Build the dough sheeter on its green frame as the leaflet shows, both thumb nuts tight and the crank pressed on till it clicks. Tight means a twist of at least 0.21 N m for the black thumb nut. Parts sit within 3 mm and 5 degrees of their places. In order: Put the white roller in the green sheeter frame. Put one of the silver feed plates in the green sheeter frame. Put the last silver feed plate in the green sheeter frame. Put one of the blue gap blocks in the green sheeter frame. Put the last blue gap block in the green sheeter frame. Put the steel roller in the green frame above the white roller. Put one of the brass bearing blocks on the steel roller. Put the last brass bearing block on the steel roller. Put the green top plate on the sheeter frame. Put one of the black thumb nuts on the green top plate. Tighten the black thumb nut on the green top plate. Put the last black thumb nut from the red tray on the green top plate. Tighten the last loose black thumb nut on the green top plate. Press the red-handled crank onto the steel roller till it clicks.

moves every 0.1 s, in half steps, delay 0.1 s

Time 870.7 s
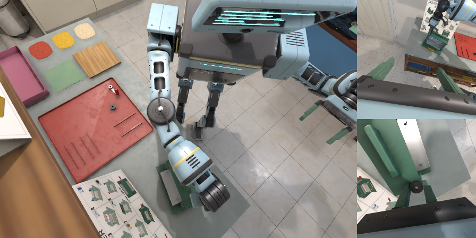C566 R541703251500600498597500526031e500648318 L642652309443562447431499573110e696678380

hold
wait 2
R500500500500546500500
R500500500500594500500
R498500500500610500500e506508499
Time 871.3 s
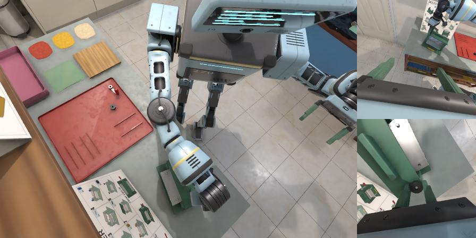C566 R541703251500600498600500503031e501648318 L642652309443562447431499573110e696678380

R498500500500612500500
R498500500500612500500
R498500500500612500500
R498500500500612500500
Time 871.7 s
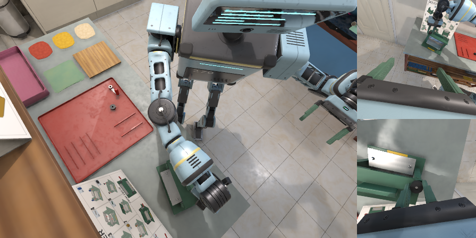C566 R541703251499600499561499421031e502649318 L642652309443562447431499573110e696678380

R498500500500610500500
R498500500500612500500
R498500500500612498500
R498500500500612498500
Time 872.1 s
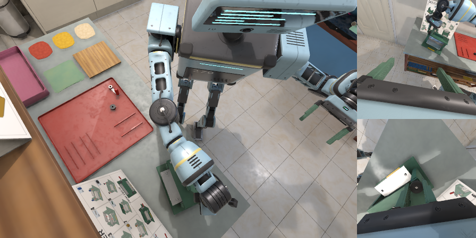C566 R541703251499600499492499400031e503650318 L642652309443562447431499573110e696678380

R498500500500612500500
R498500500500612500500
R498500502500612500500
R498500502500612500500
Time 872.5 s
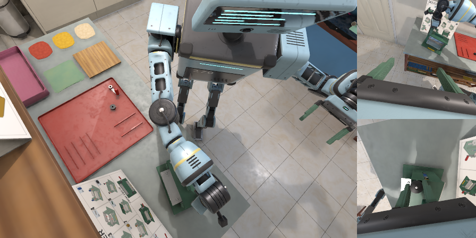C566 R541703251500600499421500439031e503650319 L642652309443562447431499573110e696678380

R498500502500610500500
R498500502500610500500
R498500502500612500500
R498500502500612500500
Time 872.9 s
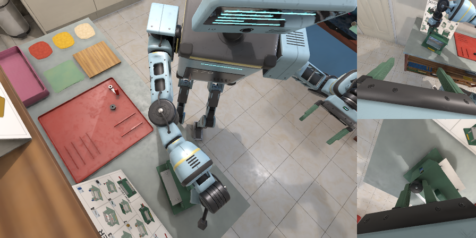C566 R541703251500600499404500528031e502651319 L642652309443562447431499573110e696678380

R500500502500612500500
R500498502500612500500
R500498502500612498500e498512500
R500498500500612498500
